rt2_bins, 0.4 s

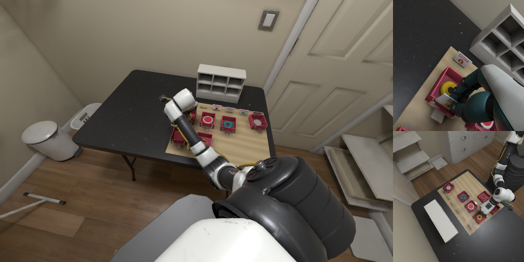R 522 -381 824, 0 1 -100, 66 -75 0, 0, tips 15 41 124, 24 54 125, 7 54 126, -10 42 56, -22 41 51. Base. Head -40 49. Camera 87 -54 1387, 44 -42 -79, -64 -77 5

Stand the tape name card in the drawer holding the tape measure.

0 127 129 117 128 128 128 255 128 128 128 128 128 128 128 128 128 128 128 128 128 128 128 128 128 128 128 128
